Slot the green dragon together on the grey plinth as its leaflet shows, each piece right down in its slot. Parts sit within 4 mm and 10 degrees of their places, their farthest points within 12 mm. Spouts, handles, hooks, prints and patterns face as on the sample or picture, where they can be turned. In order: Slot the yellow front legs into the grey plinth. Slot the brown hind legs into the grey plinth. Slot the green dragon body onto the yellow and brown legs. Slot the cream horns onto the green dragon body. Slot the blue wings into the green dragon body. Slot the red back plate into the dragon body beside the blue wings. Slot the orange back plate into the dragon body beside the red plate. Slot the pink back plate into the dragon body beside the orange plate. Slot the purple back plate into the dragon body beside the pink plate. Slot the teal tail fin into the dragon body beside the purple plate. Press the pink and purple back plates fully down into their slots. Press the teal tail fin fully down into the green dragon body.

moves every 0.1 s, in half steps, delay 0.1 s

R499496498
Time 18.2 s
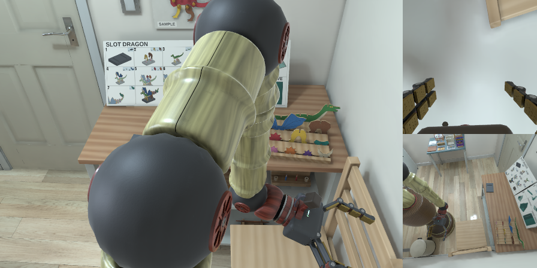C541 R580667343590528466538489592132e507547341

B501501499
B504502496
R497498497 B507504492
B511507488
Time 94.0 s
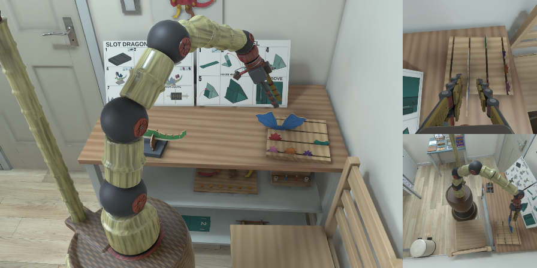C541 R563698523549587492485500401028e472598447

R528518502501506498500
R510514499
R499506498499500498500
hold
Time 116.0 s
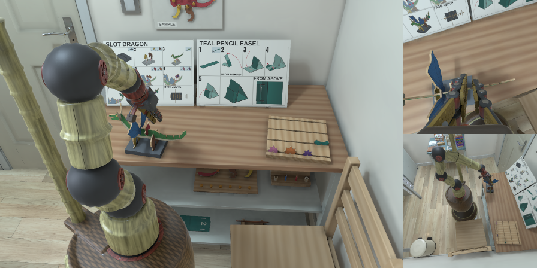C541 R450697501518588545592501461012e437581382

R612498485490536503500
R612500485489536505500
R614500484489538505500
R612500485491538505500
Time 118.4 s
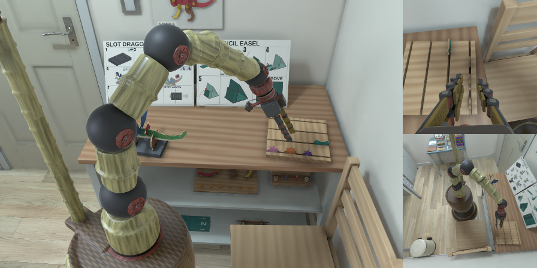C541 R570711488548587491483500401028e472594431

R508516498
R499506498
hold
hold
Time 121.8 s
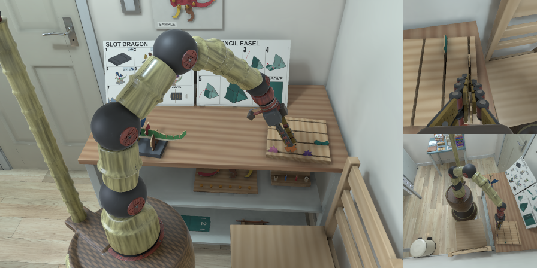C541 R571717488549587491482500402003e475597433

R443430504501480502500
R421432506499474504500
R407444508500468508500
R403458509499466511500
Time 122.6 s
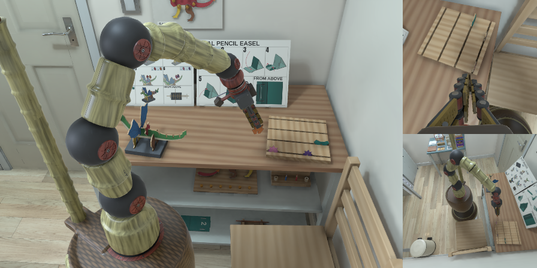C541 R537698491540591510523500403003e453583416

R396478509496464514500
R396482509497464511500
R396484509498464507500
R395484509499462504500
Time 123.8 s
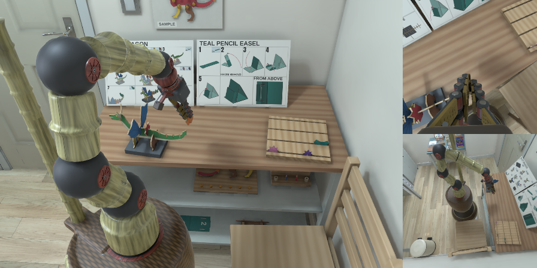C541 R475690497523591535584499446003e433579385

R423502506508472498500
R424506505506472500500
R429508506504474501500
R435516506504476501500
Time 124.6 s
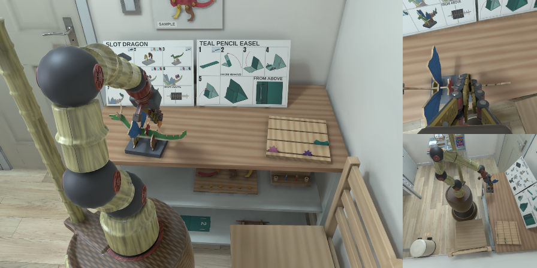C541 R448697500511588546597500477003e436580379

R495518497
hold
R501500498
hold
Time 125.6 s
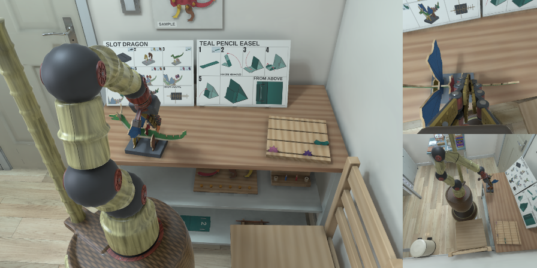C541 R446702500511588547597500477003e436581382

R499512496
R499510496
R499508498
hold
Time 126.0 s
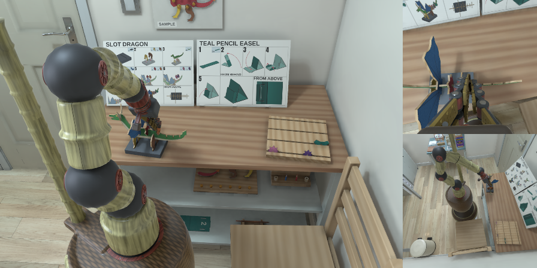C541 R446704500512587547597500477003e436582383

R501500498
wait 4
R501498498
hold
hold
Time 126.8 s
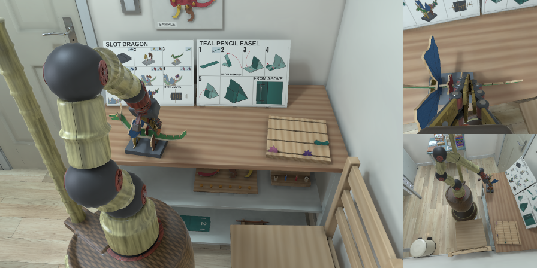C541 R446705500512587547597500477003e436582384

R503500497
R505502496
R505504495500502500500
R503502495
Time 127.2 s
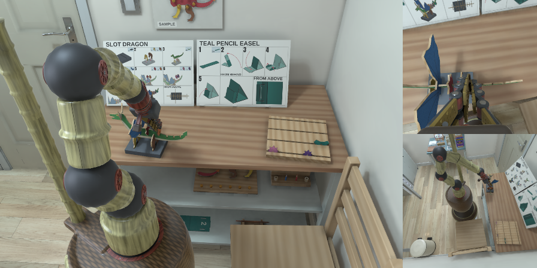C541 R447705500512587547597500477003e436582384

R503500497
R501498498
hold
hold
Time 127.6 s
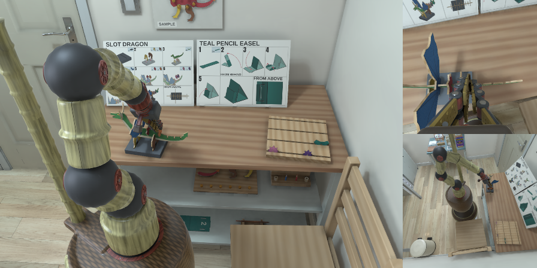C541 R447706499512587547597500476003e436582384

hold
R501498498501500502500
R503498497501500504500
R503498497502500506500
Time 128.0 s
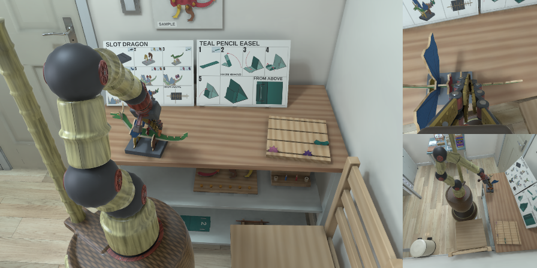C541 R447706499511587547597500476003e436581385

R505498496502500506500
R505498496502500506500
R505498496502500506500
R505498496502502506500
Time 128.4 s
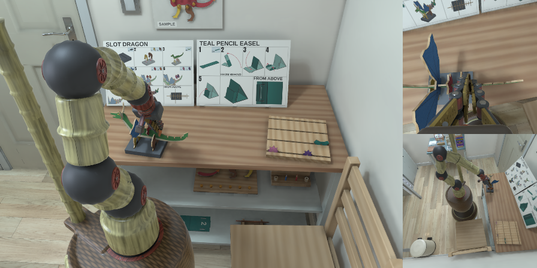C541 R448706499507587548597505476003e435580385

R505498496
R503500497502500501500
R501502496
R501502496500500500500
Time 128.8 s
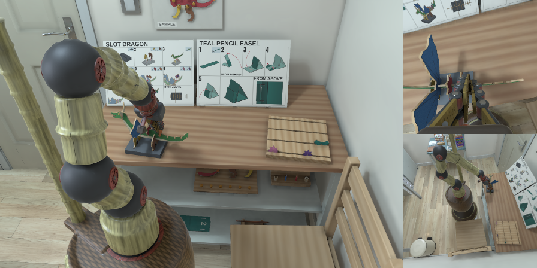C541 R449707499505587549597508476003e435580385

hold
hold
R499500498
R499500498499500498500
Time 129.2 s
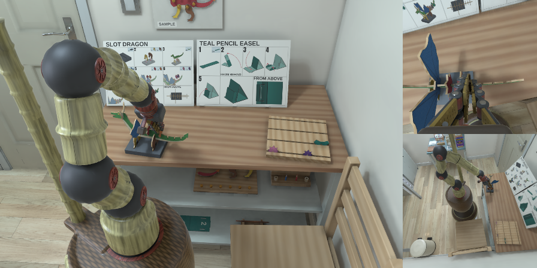C541 R449707499505587549597508476003e435580385

R499502498499500496500
R498504499499500496500
R499504498499500496500
R499502498
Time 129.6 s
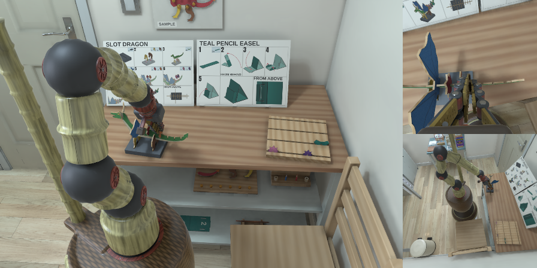C541 R448708499507587549597506476003e436581386

hold
hold
hold
R499504498
R499508496499500498500
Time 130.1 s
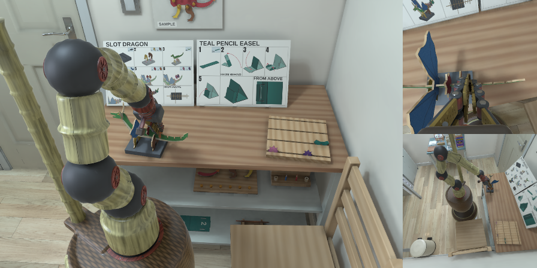C541 R448709499508587548597505475003e436581386

R499508496
R498502499501500498500
R498500499499500496500
R498498499499500496500
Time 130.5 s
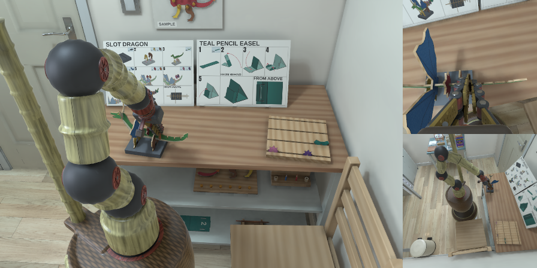C541 R448710499510587548597503475003e436582387

R496498499499500496500
R496498499499500496500
R498498499499500496500
R498498499499500496500
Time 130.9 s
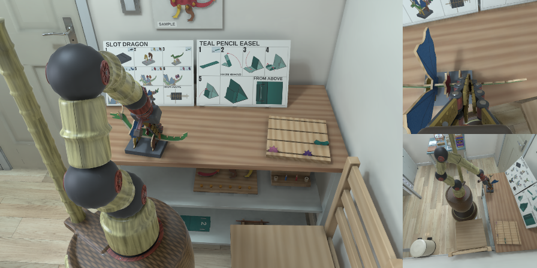C541 R447710499513587548597500475003e436583386

R498496499
hold
hold
R499498498
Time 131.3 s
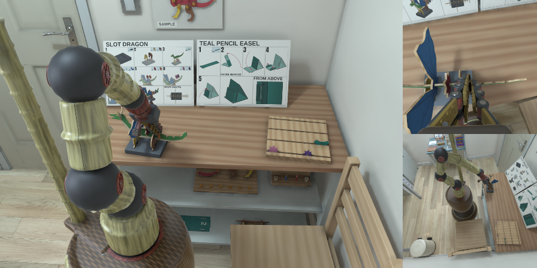C541 R447710499514587547597498475003e436584386

hold
hold
hold
R499496498499500498500
R499496498499500496500
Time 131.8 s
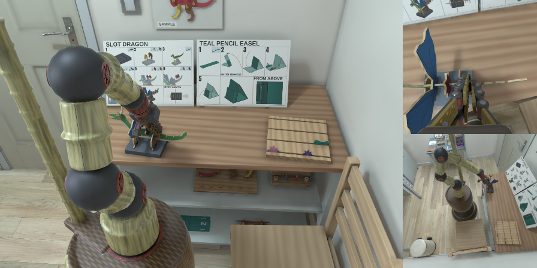C541 R447710499514587547597498475003e436584386

hold
R499496498499500498510
R499496498499500498506
hold
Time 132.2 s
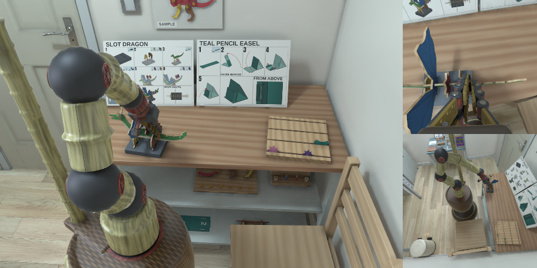C541 R446710499516587546597496475003e437584386

hold
hold
hold
hold
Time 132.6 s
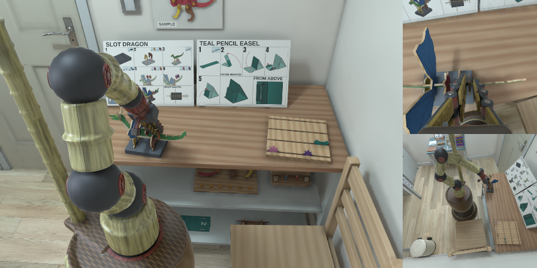C541 R446710499517587546597495475012e437585386

hold
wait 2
R501484498
R501472498
R505454496500502500500
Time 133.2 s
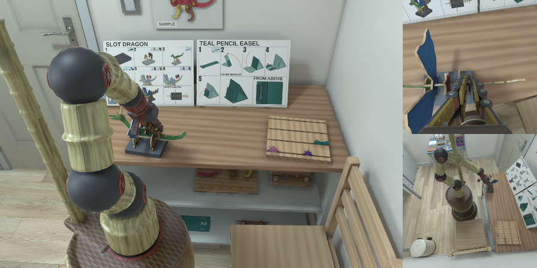C541 R446708500516587546597495475012e437584385

R515444496500506500500
R543446496500516500500
R571462494497528503516
R587478492495536504500
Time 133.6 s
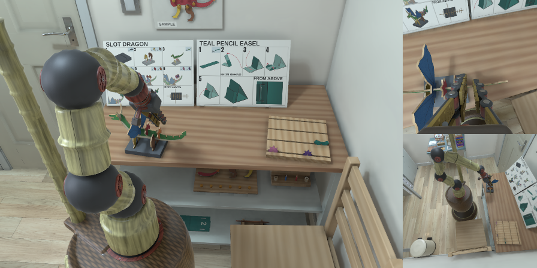C541 R452698499520587545594495467012e436583380

R593490490493538504500
R595496490491538505500
R595502490489538505500
R595506490490538507500
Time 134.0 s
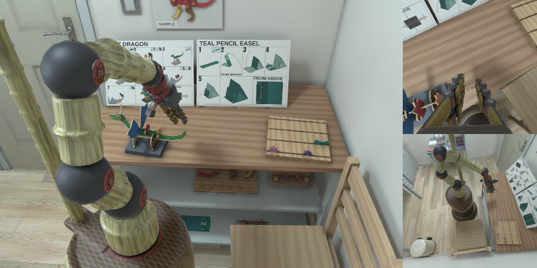C541 R474697497526591531581497441028e435581388

R595508490491538507500
R595510490495540505500
R597512489497540503500
R599514488498540501500
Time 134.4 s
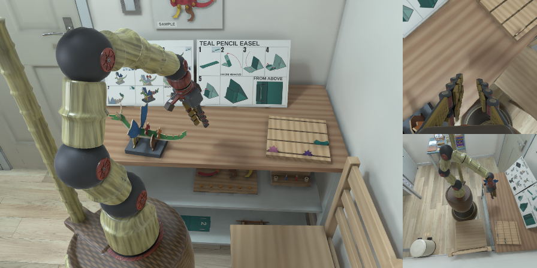C541 R494699496528594519561498421028e439580401

R599514488500540500500
R599514488503540495500
R597514489504538491500
R595514490505538488500
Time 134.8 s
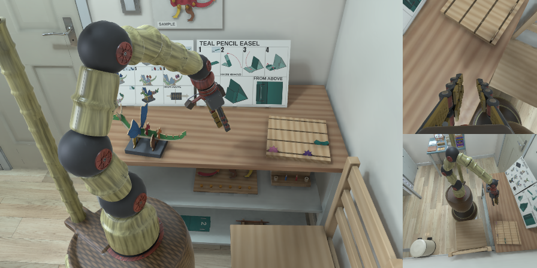C541 R513702494532594512540498408028e444582408

R593514490505536488500
R589514491504534486500
R585514492502534487500
R579514492502532487500
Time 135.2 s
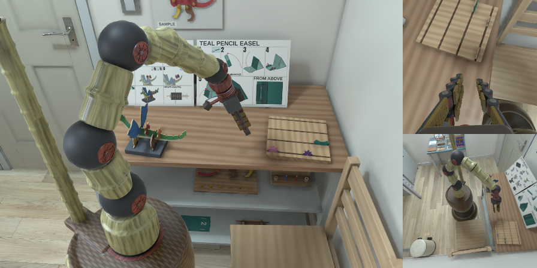C541 R532706493541591505515499401028e451585417

R574516491501530489500
R573518492502528491500
R568520491502526491500
R558522492500524494500
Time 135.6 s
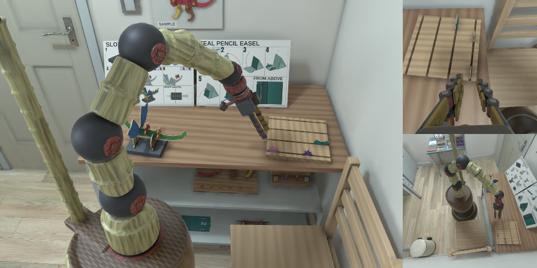C541 R548710491547588496493500400028e460590425

R546522495501520496500
R529522498
R510516497499504498500
R499508498
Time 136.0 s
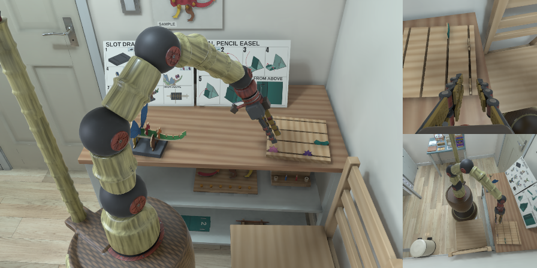C541 R557715491548587491481500402028e467595431

Re507496509
R499498498
hold
hold
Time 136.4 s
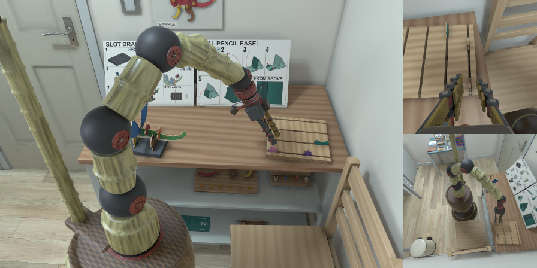C541 R556716491548587490481500402028e467595432

R499502498
R499512498
R499524498
R499532498
R498532499502500499500
